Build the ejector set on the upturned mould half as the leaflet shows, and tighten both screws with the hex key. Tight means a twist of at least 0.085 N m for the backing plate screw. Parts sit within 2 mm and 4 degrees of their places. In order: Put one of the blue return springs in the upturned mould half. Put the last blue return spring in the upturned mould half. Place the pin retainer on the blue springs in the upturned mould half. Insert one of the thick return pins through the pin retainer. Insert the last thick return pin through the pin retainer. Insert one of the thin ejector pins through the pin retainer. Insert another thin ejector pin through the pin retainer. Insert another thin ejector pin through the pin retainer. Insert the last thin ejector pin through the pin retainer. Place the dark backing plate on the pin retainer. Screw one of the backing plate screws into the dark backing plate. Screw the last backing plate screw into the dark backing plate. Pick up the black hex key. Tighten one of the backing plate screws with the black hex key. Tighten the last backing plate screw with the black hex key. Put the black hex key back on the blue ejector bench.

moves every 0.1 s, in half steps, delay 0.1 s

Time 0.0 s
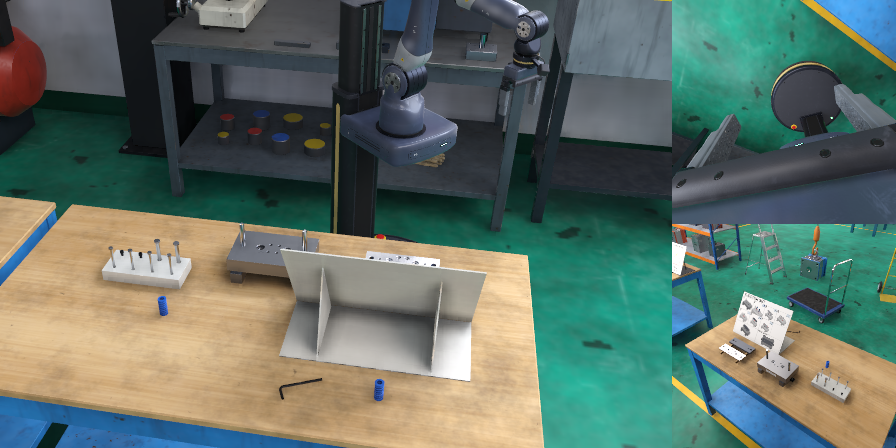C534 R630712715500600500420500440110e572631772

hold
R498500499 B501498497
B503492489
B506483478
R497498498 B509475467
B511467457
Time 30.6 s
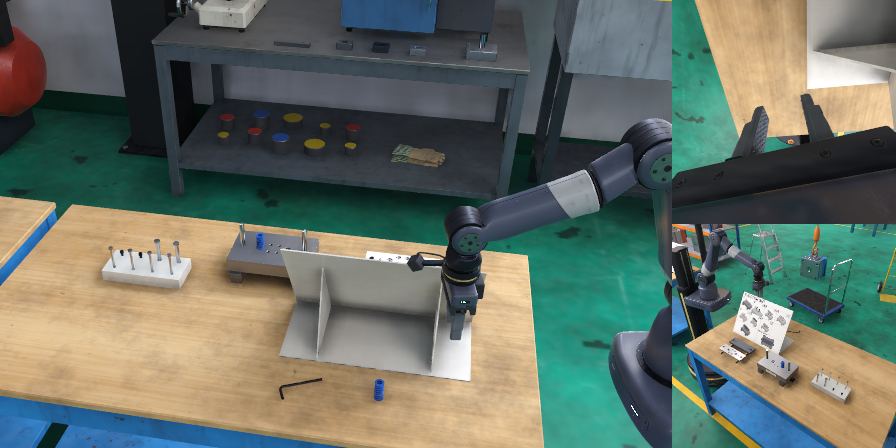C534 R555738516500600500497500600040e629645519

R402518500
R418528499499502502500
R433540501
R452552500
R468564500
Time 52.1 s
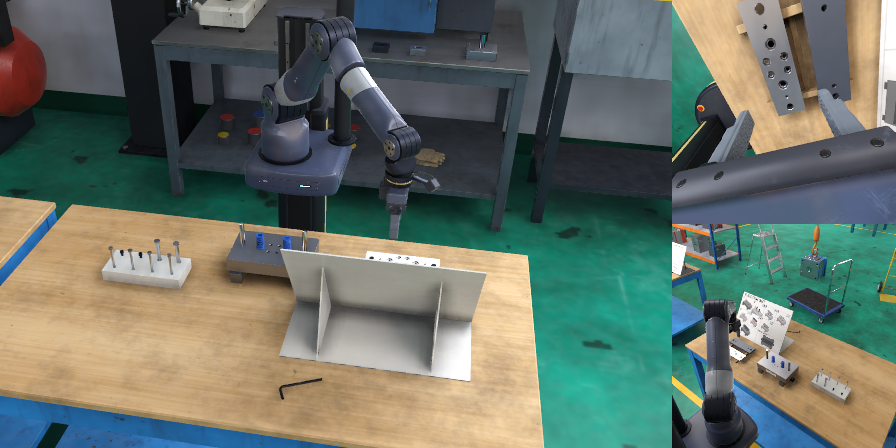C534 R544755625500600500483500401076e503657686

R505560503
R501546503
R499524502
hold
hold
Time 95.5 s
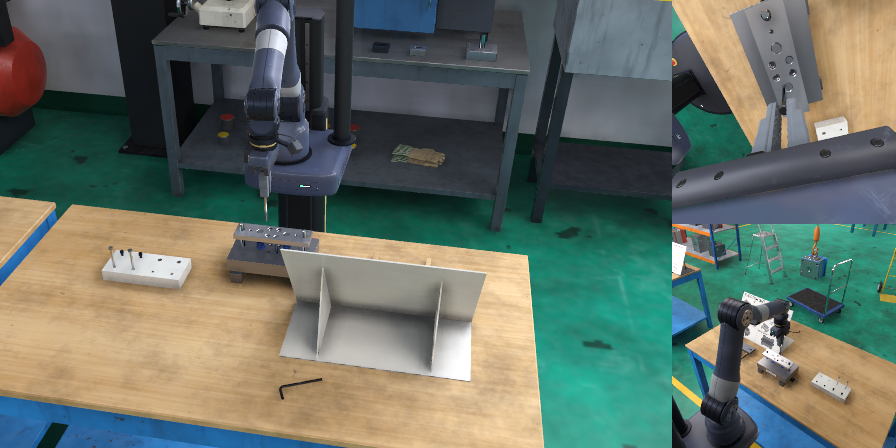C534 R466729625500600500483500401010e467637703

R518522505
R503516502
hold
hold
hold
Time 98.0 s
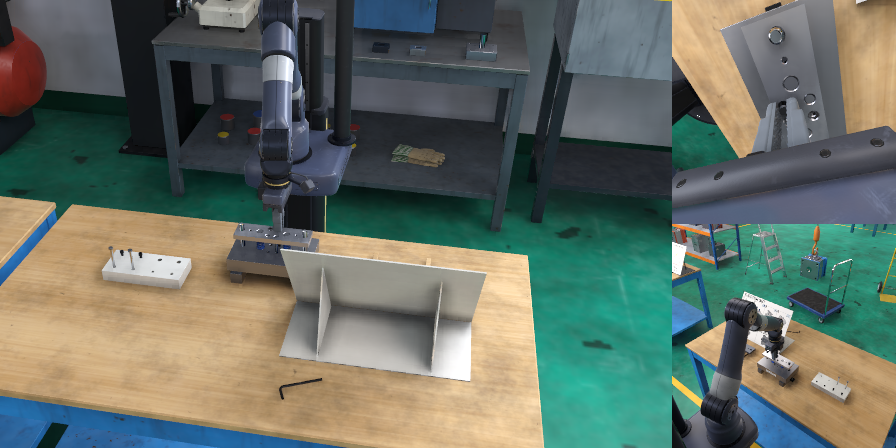C534 R469756626500600500483500401010e468643691

hold
R499498502500500500514
R499498502500500500510
hold
hold
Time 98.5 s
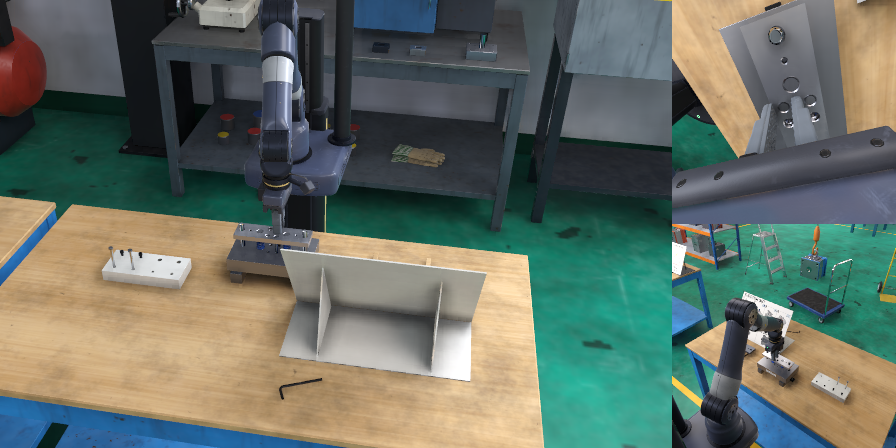C534 R469756626500600500483500401020e468643691

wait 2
R499480502
R495460502
R474454497
R449458492500500500505
R422476488
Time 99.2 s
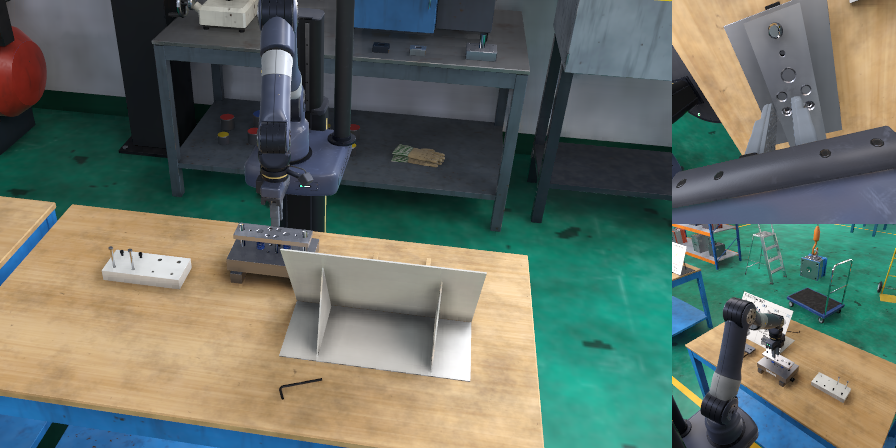C534 R465748625500600500483500401020e465641695

R402492486
R394500484
R393500486
R392498485
R396500485
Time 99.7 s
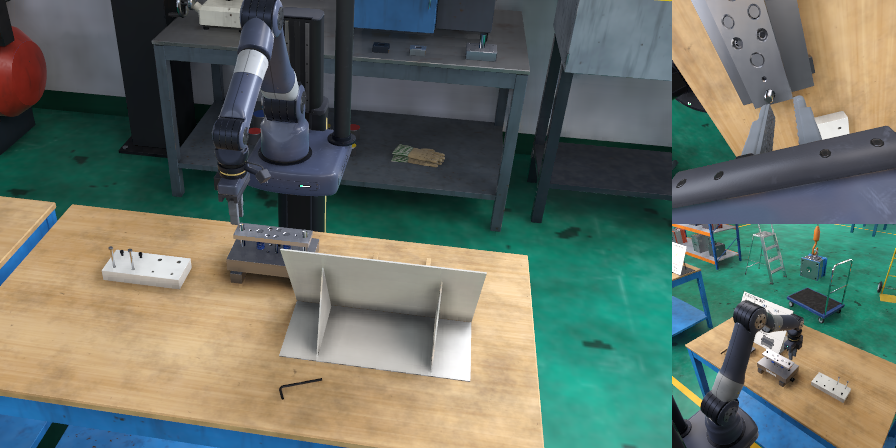C534 R441746621501600500483500401025e456644692

R394500484
R392498483
R394498484
R396500485499500502504
R396500485
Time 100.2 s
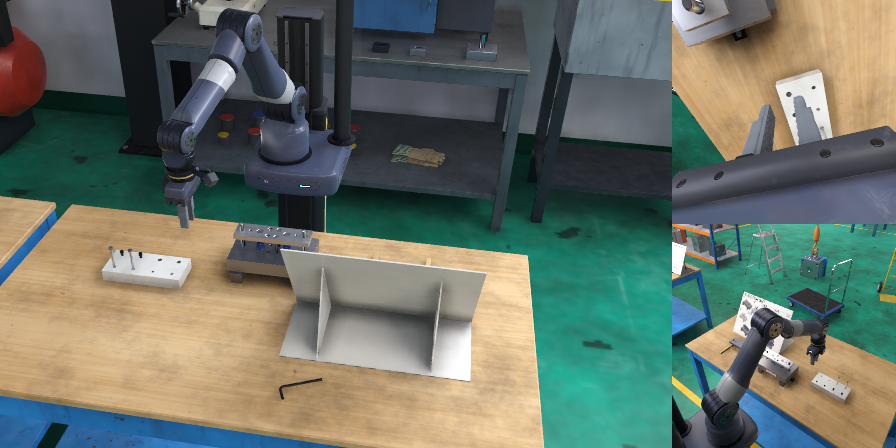C534 R409746616501600500483501401025e440653685

R394500484
R400502485
R411510487
R436522491
R464532495
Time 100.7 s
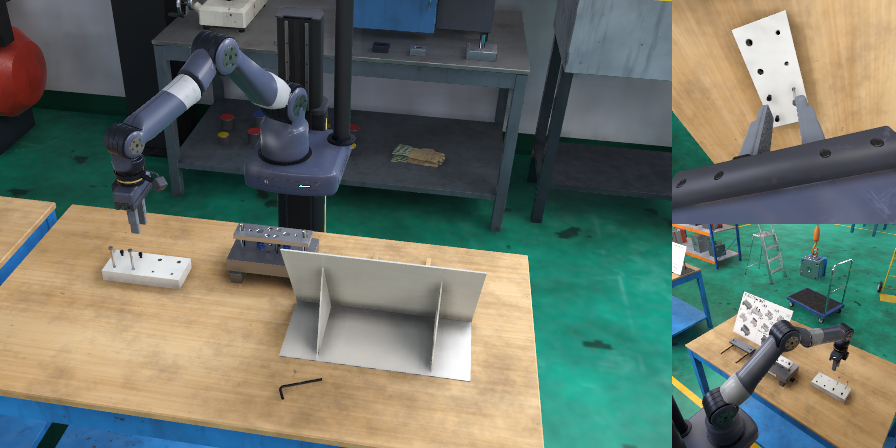C534 R382748612500600500483500401029e426666679

R482536499499502502503
R493534501
R499522502500500500495
hold
hold
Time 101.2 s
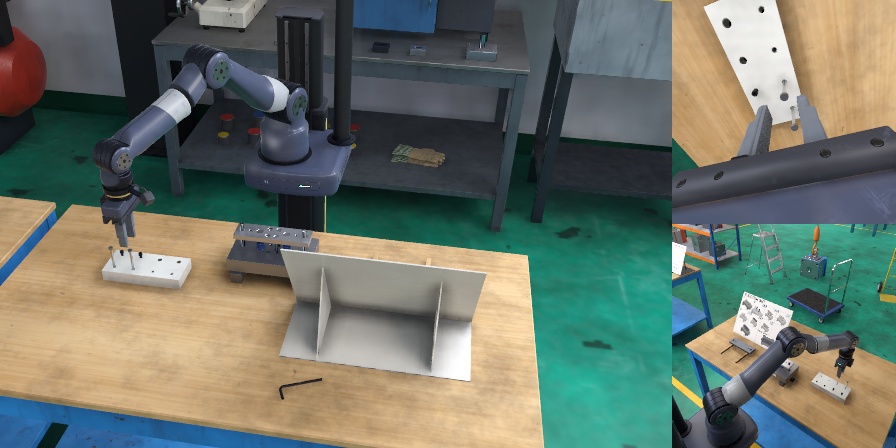C534 R379756611500600500482501402028e424670677

hold
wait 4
R503496502
hold
hold
hold
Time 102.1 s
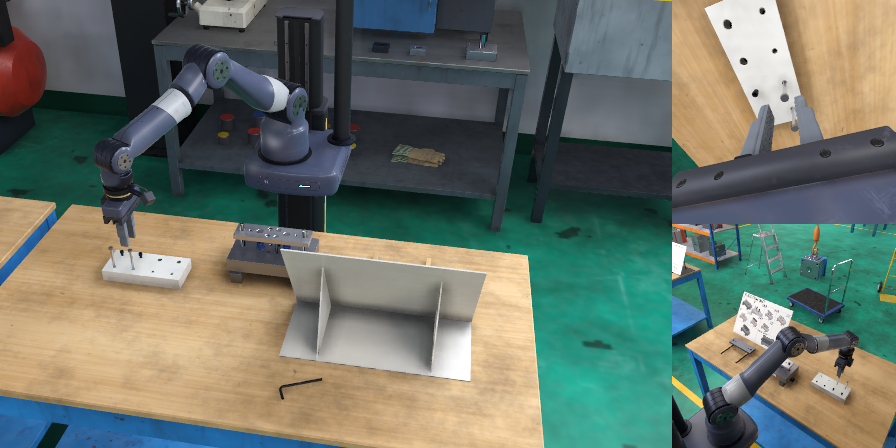C534 R379755611500600500483500402027e424670677

R501516503
R499534502
R500536500
R502528501
R502514501497500501500
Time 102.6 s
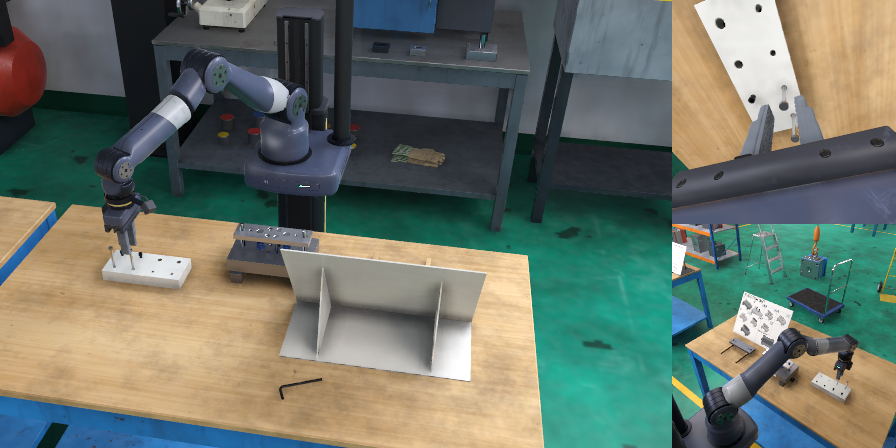C534 R379763611500600500483500402027e423673676

R501504503
hold
R501498503500500500473
hold
hold
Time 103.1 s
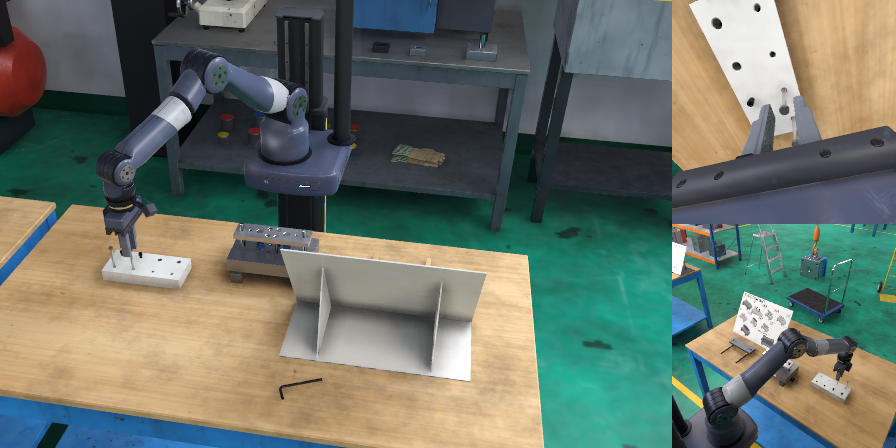C534 R379763611500600500482500402016e423672676

hold
hold
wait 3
R500478500
R500456500
R501436503
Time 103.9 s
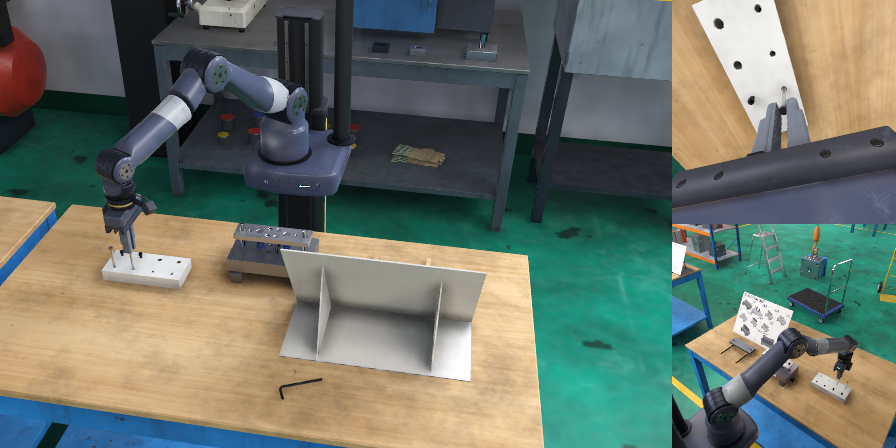C534 R379760611500600500482500402010e423672676

R501426503
R501410503
R503400502
R519404504
R536428505
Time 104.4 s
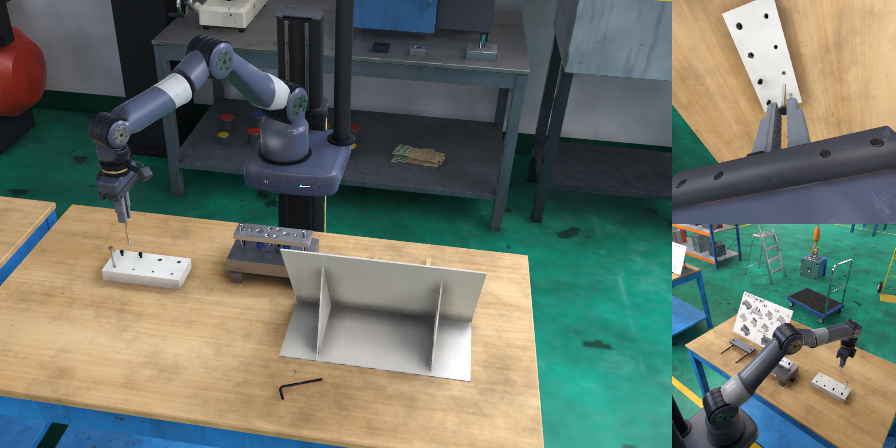C534 R380735611500600499482499402010e427663681

R562452508
R585476511
R601488513
R605496513
R608498513
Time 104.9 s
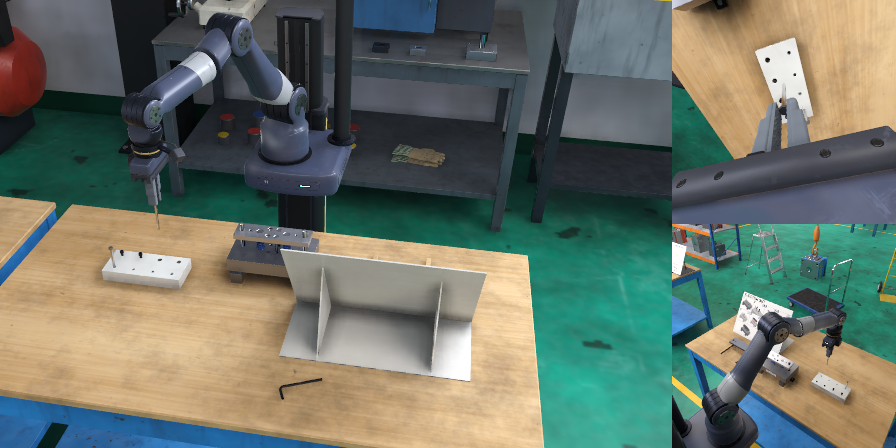C534 R404728614500600499482499402010e440651688

R609498514
R605498513
R608498513
R608498513
R609498514
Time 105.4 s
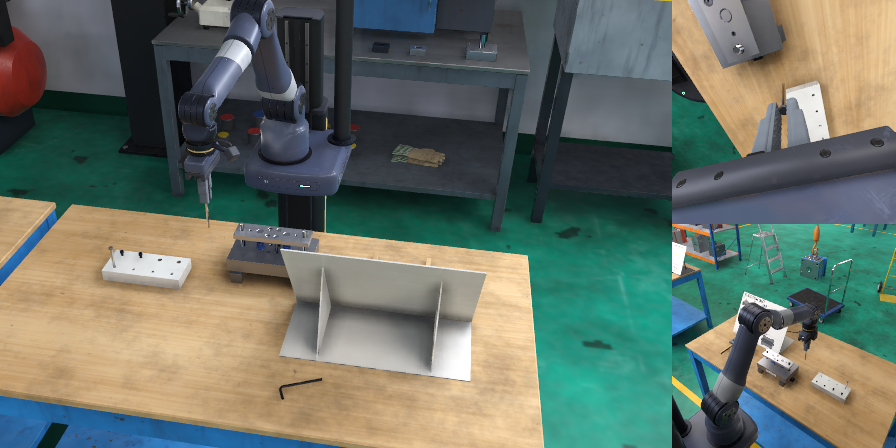C534 R434728617500600499482499402010e454642694

R608498513
R606500512
R591504510
R576508511
R546516508
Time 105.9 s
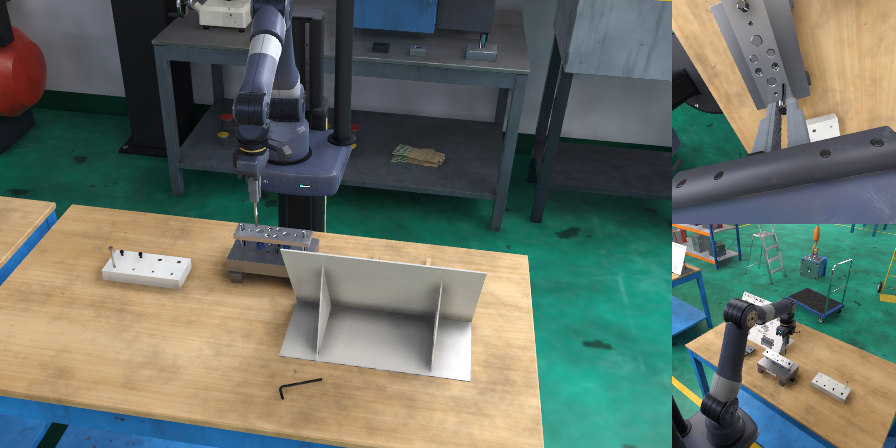C534 R460730619500600500482499402010e464640698

R520524505
R504516500
hold
R499500502
hold
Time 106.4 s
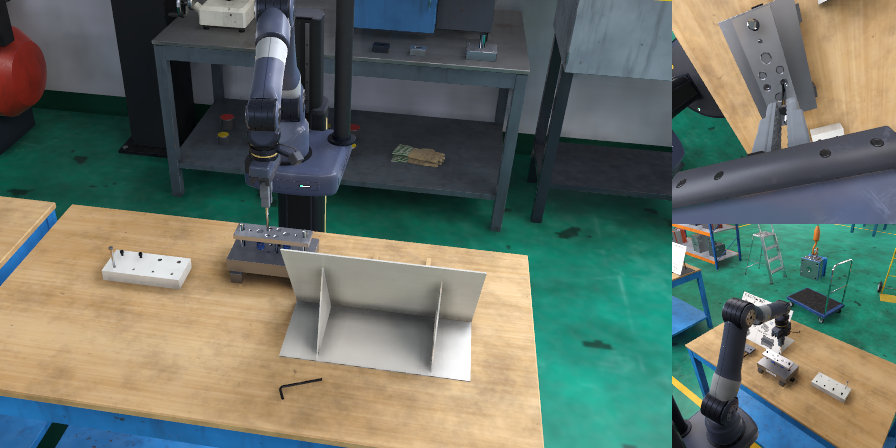C534 R463733620500600500482500402010e465640697

hold
R496510503
R495520504
R498524503
R499520502
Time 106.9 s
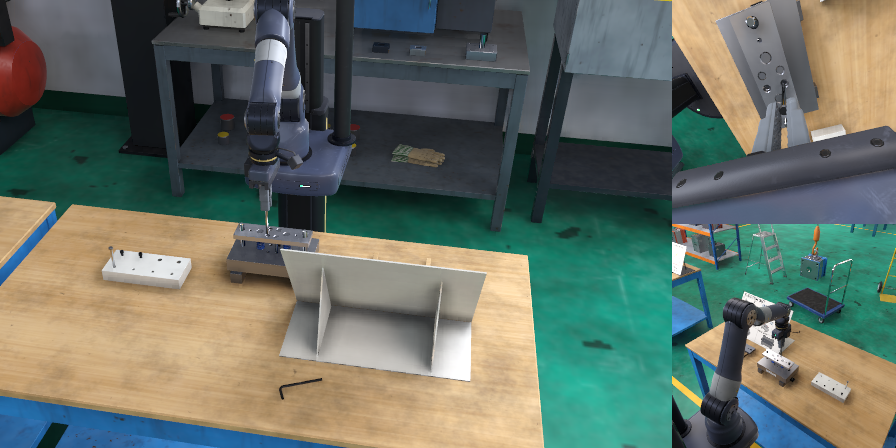C534 R463736620500600500482500402010e465640696

R499524502
R499532502
R499538502
R499542502
R499542502
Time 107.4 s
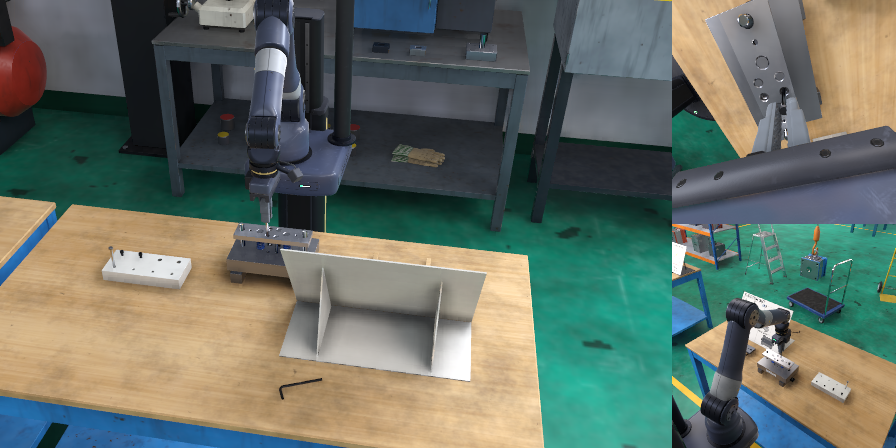C534 R463746620500600500482500402010e465643692

R499542502
R499538502
R499532502
R499518502
R499504502
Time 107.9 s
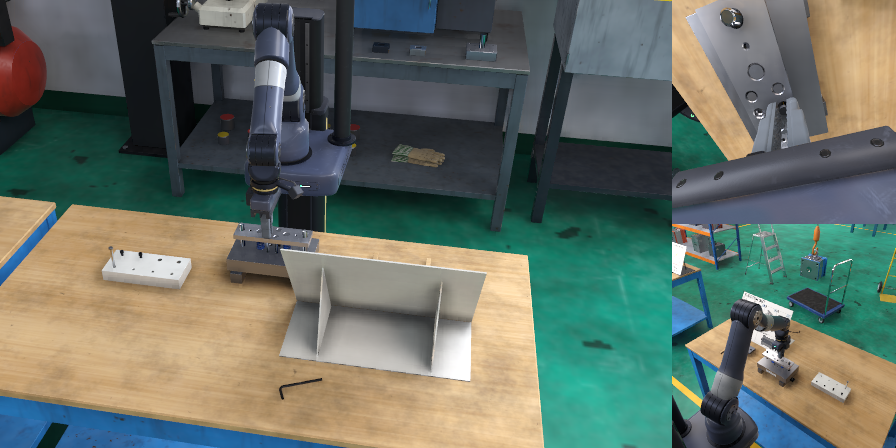C534 R463756620500600500482500402010e465646687

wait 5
R496500503
hold
hold
R499500502502500501514
R499500502502500501510
hold
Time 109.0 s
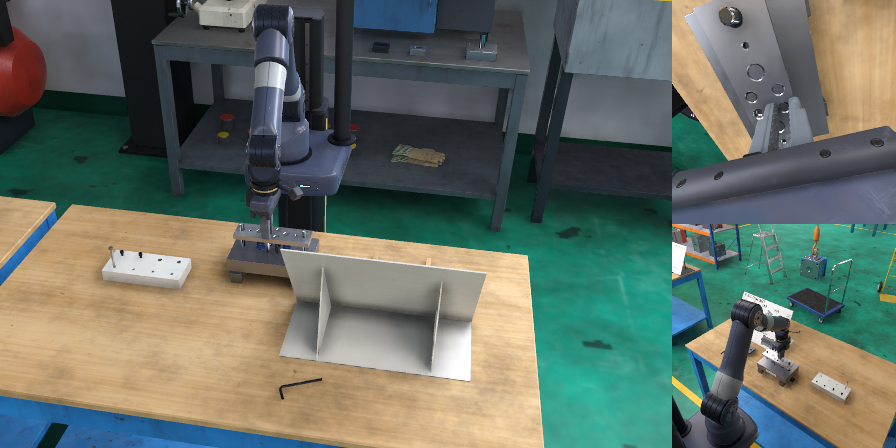C534 R463756620500600500482500402020e465646687

hold
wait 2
R497478501
R492458502
R469452501
R444460498498500499505
